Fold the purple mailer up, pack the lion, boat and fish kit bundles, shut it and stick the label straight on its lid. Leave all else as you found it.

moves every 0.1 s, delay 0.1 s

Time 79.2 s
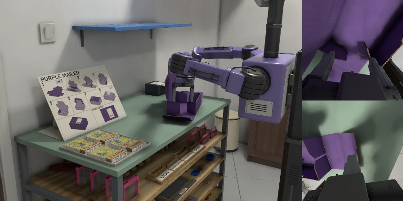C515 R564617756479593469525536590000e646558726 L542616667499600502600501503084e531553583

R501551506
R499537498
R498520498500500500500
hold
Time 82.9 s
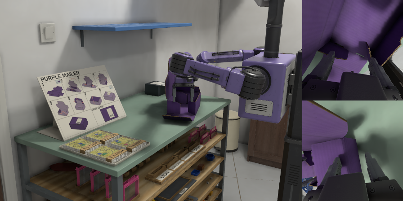C515 R552613722449582475525542587059e663560727 L542616667498600501600502503086e531553584

R492519476509500497500 L500505499499503500500
R495524488513500496500 L500505499
R498525497516500495493 L500505499500502500500
R500522502518500495500
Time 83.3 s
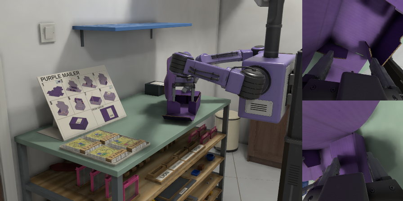C515 R549617713451585482525534591067e659559727 L543615667499600500600501501090e532553584

R501518505519500495481
R501514508518500495500
R501511509516500495466
R502512509512500496500
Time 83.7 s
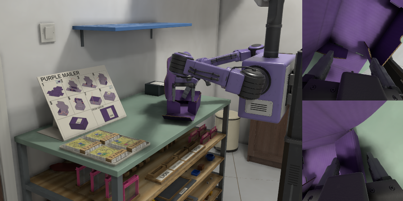C515 R550624714456590500527513596065e655557727 L543615667500600501600500500090e531553584

R502513510509500497474
R501515507
R501517503
R500519500
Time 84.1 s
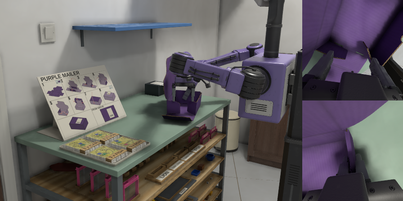C515 R550626717459590511527501596015e653556726 L543615667500600501600500500090e531553584

R500522500e497510501
R500522500500500499493e497510501
R499521500
R499519499
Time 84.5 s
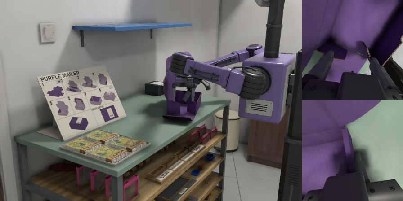C515 R551630718459590512527500596014e652558727 L543615667500600501600500500090e531553584

R499519499
hold
hold
hold
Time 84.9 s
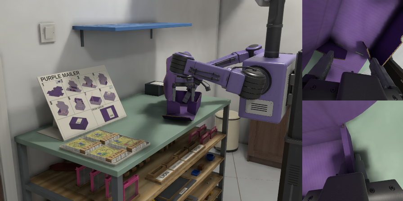C515 R551631718460591512527499596013e651558727 L543615666500600501600500500090e531553584

hold
hold
hold
hold
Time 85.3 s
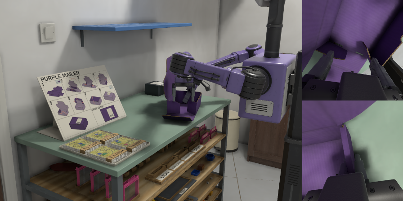C515 R551631718460591512527499596013e651558727 L543615666500600501600500500090e531553584

R498518500
R498520500
hold
hold
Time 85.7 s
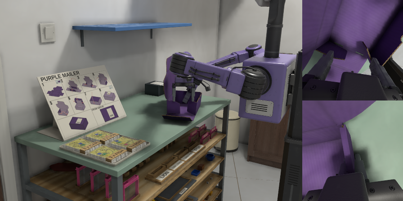C515 R551631718460591512527499596013e651558726 L543615666500600501600500500090e531553584

hold
R498515501 L495489492501496502488e495494487
R498512501 L492474481504491503460
R498509501 L487470465510481504460
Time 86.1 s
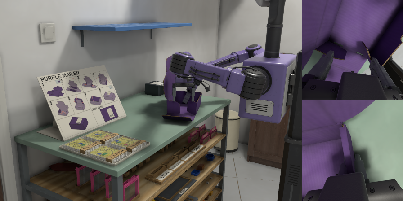C515 R551632718460591512527499596013e651558726 L543615666500600501600500501086e531553583

R498506501 L483479453514473504470e481480429
L482494449515466500500e483490425
L483503452513464495493e488499429
L484508458511463490500e493505437
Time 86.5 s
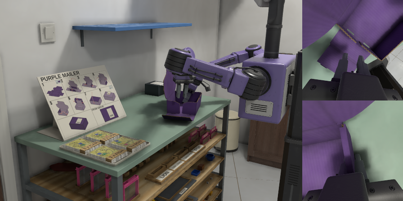C515 R551632718460591512527499596013e651558727 L538607652493599514596503528025e525547562

L485512462510462487493e497510441
L484513464510462486500e500514443
L484514464510463485496
L484514465510463485500
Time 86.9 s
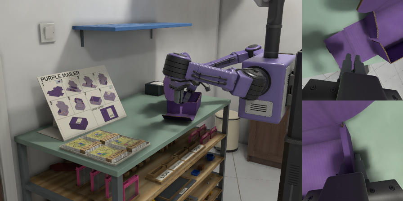C515 R551632718461591511527499596013e651558727 L533610638497597526573485566010e523549541

L484516466510464485495
L486526470509470487500
L489538475509479489500
L494549487507488493500e506527479
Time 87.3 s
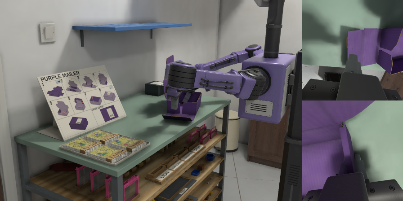C515 R551632718461591511527499596013e651558727 L528615626500593537536466587000e527555522

L498552498e500525493
L500538503502499499500e497515504
L500521503501500500500e498507504
Le500503500
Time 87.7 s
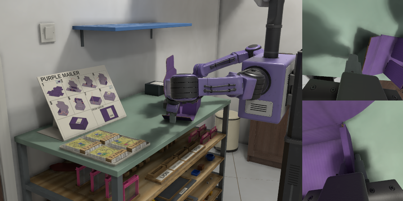C515 R551632718461591511527499596013e651558727 L527631623501590543525458587000e528563518

hold
hold
hold
L502500514
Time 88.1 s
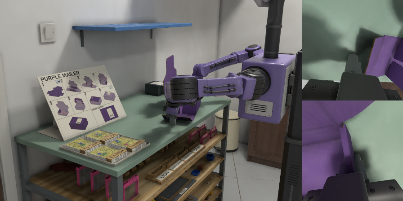C515 R551632718461591511527499596013e651558726 L527633623501590543525458587000e528564518

L505500526
L508501536500500501500
L508501537500499502500
L507501534501498504500
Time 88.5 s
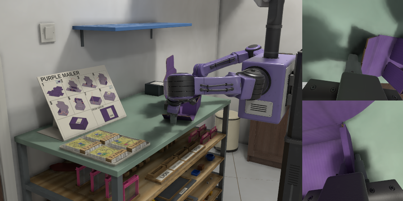C515 R551632718461591511527499596013e651558726 L528633629501590543525458587000e525562525

L506501529502498505500
L504497522502498505500e496499521
L503490516501498504500e498496514
L502480513501498503500e499492509
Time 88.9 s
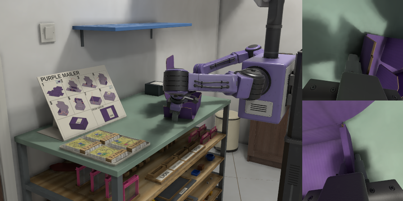C515 R551632718461591511527499596013e651558726 L530633640496589545525458587000e522561535

L502472514501498503520e500486510
L503469516501498504500e500484511
L503470518502498505540
L504477520502498507525
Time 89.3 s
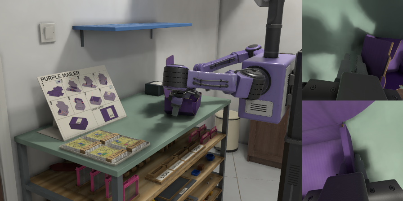C515 R551632718461591511527500596013e651558727 L531624643490589545524458587019e522557538

L503485521502497508519
L503488522502496509500
R499506499 L503491524503496510500
L504490529503496510500e502491533
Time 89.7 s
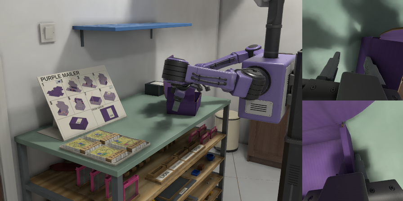C515 R551632718461591511527500596013e651558727 L532617650482587547524458587060e522552544

L506489534503496509500e504492539
L509490540502497506500e506494544
L511494544501499504509e508496547
L510507538496500503500
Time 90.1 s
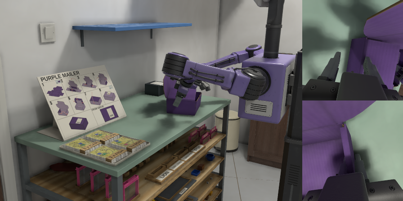C515 R551632718460591511527500596013e652558727 L534613660471583548525458587060e524549557

L507518525491500503500
L503524511487500504500
L501524503484500504493
L499521498482500505500
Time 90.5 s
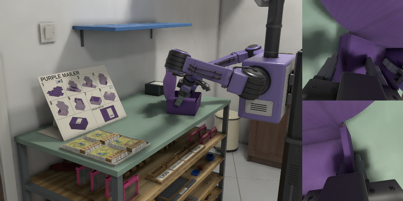C515 R551632718461591511527499596013e651558727 L537617670467585541526466590067e527548571

L498518496481500505481e513501528
L497514494482500505500
L497513493484500504490
L496512491488500503486
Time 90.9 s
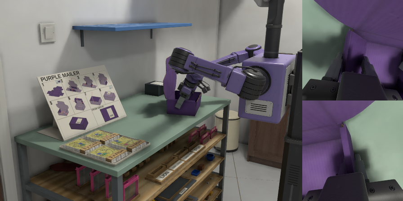C515 R551632718461591511527499596013e651558726 L537623669462590523527487595047e531548581

L496513491492500502472
L496514492495500501500
L498516496
L499519499
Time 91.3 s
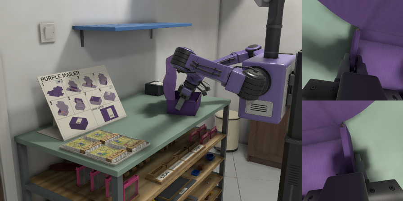C515 R551632718461591511527499596013e651558727 L536626666459591513527498596015e533548584

L499522499
L498523500499501500494e498514503
L498522500
L499520501
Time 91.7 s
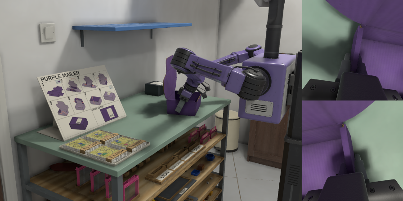C515 R551632718461591511527499596013e651558727 L536630665459590512527500596014e533549585

L498520501500501500504
L498519501
hold
hold
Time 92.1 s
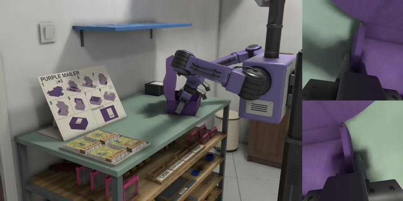C515 R551632718461591512527499596013e651558727 L536632665461591511527500596014e533551585

R498504500 L497508501500501502490
R498500500 L497500501
R498493500 L497492502
R500485499500502502500 L496483502501502502500e500492497
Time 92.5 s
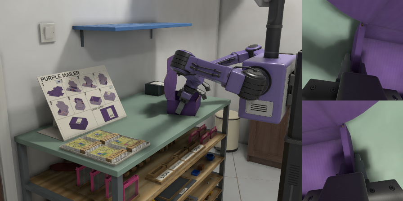C515 R551632718461591511527499596013e651558726 L536632665461592511527500596013e533551585

R508476498500508501500 L493474505501508502500e496493490
R517471495500516500500 L489469508501516500500
R523472493500522500500 L485471512501522500500
R524476491499525500500 L483475515501525500500
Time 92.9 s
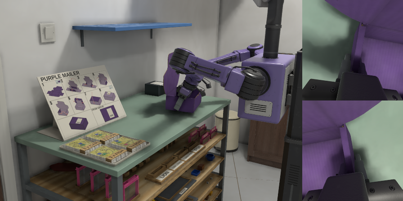C515 R553625718460591515535500594013e655556726 L534625666460591514535501594013e532549583

R524483490499525500500 L484482518501526499500e491510488
R524488488500525500500 L485487519501526499500e492513491
R524493486500525500500 L487492520501525499500e493517494
R521496485500523500500 L489495520501524500500e495517497
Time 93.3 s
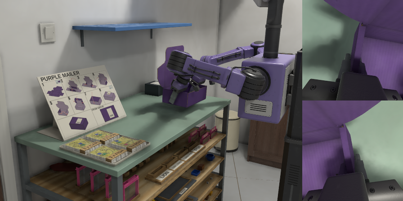C515 R561618715466591526561500579013e658552726 L528618672466591525561501579013e529551578

R514498489500516500500 L493498515501517500500
hold
R502500497
R501500498
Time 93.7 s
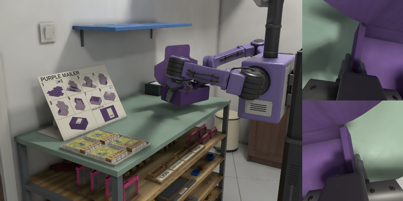C515 R567617712473590533577500564013e658550725 L525617676472591532577501564013e528555577

R500500498499500500500
R500500498
B499500502
B497500510
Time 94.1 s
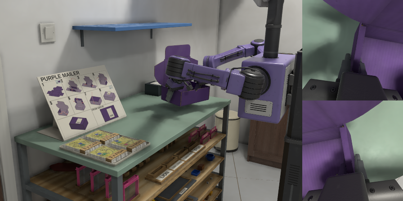C515 R567617712473590533577500564013e658550725 L525617677473591532577501563013e528555577

B493500522
L501498499 B489500534
R499499497 B485499544
R499499497 L500498499 B482499554
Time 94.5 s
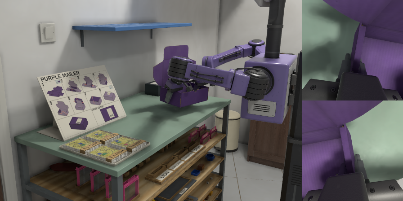C515 R563618707471591531574500568013e653550725 L523617669471591531574501567013e531555570

L500498499 B479499563
B477498569
B475498576
R500499498 B474498580
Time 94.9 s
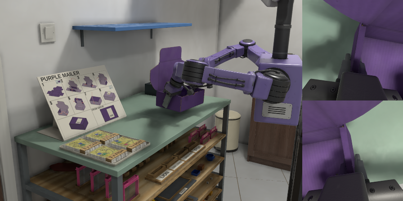C515 R552618688466590526561500579013e637550721 L518617644466591525561501579013e544555547

B473498582
B472498583
R500500499 L501499501 B472498582
B473498580
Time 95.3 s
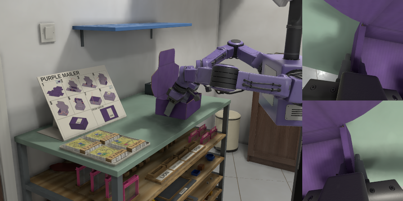C515 R543617660461591517541500591013e618550712 L520617609461591517541500591013e567555521

B475498576
B477498570
B479498562
B482498553
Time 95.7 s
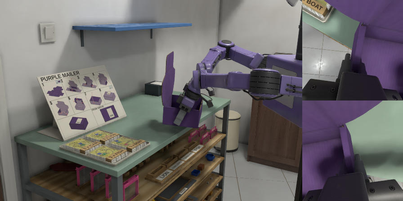C515 R540617631458590508519500598013e601550699 L529617577459591508519500598013e595555502

R501500500 B485499543
L500499503 B488499532
R500500501 B492499522
R500500501 B496499511
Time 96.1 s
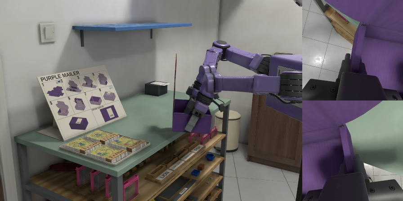C515 R542617615457590503506500600013e593550690 L538617560458591502506500600013e613555494

R500500501 L499499503 B504499508
B515500516
R499501499 L498500501 B529500532
B541501547
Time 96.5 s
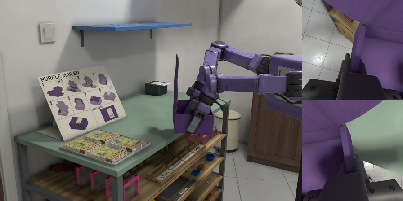C515 R540617611457590501503500600013e589550687 L539616556457590500503501600013e615555492

R498502495 L497502497 B551502559
R499501496 B559503568
L500499499 B563504571
B564504573
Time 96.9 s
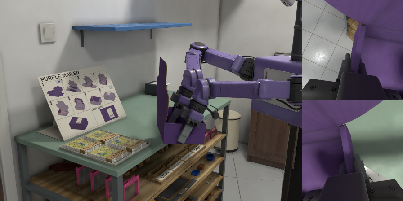C515 R519617581458590494487500599013e555550665 L526617526458591494487501599013e612555475

R501500498 B561504570
R502499498 B556504563
B548503554
B537502540
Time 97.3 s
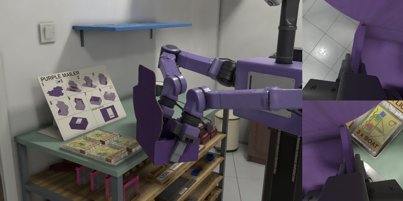C515 R499618539460591486468500595013e519550628 L517618486461591486468501595013e612555454

R502498502 B524501526
L501497505 B511501511
R502498504 B503501497
L500497505 B502501484
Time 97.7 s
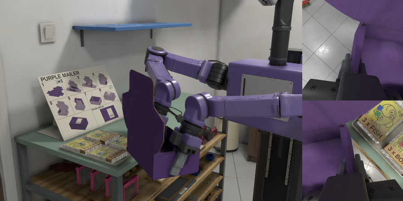C515 R494618519461591483459500591013e505550610 L516618469462591483460500591013e613555445

L499498503 B504500474
R499501500 B507500464
L498500501 B509500456
L499499502 B511500448
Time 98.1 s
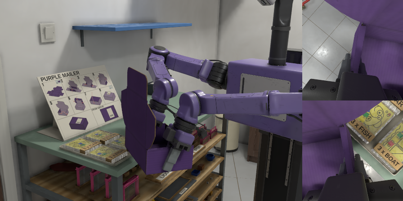C515 R490617528460590485466500594013e508550618 L509617476460591485466501594013e604555446

R501499501500500500500 B512500440
B514500432
L499499502 B515500427
R500500500 B516499422
